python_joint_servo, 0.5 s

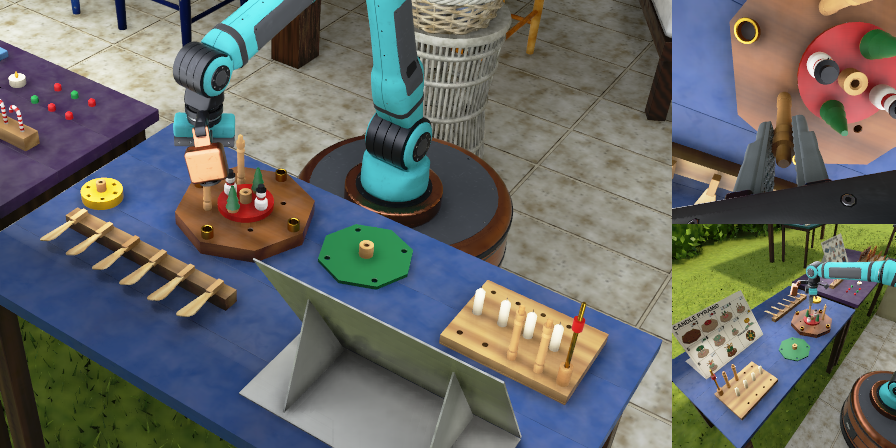R joints 4 10 94 0 75 -40, 752 -55 120, 1 0 -100, -59 81 -1, 16. Camera 1942 958 1230, -67 -40 -62, -54 84 5
arm.servo_j([0.078, 0.170, 1.649, -0.004, 1.309, -0.703])
arm.gripper.move(0.016)

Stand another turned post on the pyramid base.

arm.servo_j([0.077, 0.175, 1.653, -0.005, 1.304, -0.704])
arm.gripper.move(0.027)
